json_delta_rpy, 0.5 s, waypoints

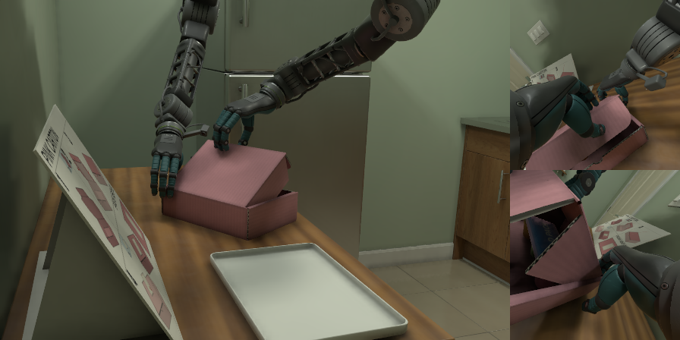R 210 -93 48, 16 25 -96, 29 91 29, 66, tips 15 6 125, 21 88 126, 4 87 125, -13 87 122. L 72 -87 148, 32 -5 -95, -91 -31 -29, 40, tips 14 -19 124, 21 -74 125, 4 -74 125, -12 -75 121. Base. Camera 456 1029 365, -36 -90 -23, -93 37 2

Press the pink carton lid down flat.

{"right": {"position": {"x": -1.1, "y": -1.3, "z": -0.5}, "rotation": {"roll": -0.1, "pitch": 0.0, "yaw": 0.1}, "grip": 0.68, "thumb": {"thumb_x": 0.1, "thumb_y": 0.1, "thumb_z": 0.0}, "index": {"index_x": 0.8, "index_y": -1.8, "index_z": -0.1}, "middle": {"middle_x": 0.0, "middle_y": 0.2, "middle_z": 0.0}, "ring": {"ring_x": 0.1, "ring_y": -0.7, "ring_z": -0.2}}, "left": {"position": {"x": 15.9, "y": 8.4, "z": -23.5}, "rotation": {"roll": 3.3, "pitch": -6.5, "yaw": -0.2}, "grip": 0.30, "thumb": {"thumb_x": 1.1, "thumb_y": -0.9, "thumb_z": 0.0}, "index": {"index_x": 0.0, "index_y": -0.1, "index_z": 0.0}, "middle": {"middle_x": 0.0, "middle_y": -0.1, "middle_z": 0.0}, "ring": {"ring_x": 0.0, "ring_y": -0.1, "ring_z": 0.0}}, "base": {"forward": 0.0, "left": -0.1, "turn_left": 0.0}}
